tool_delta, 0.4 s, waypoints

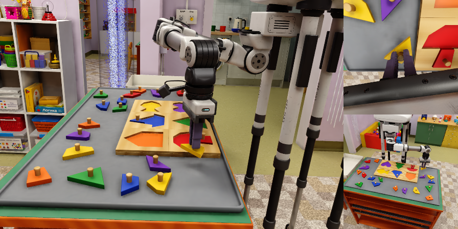R 72 313 664, -1 100 0, -23 0 97, 13. Base. Camera 388, 1 34 94, 100 -4 0

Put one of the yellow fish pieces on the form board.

R520648492500499462487 B500500500
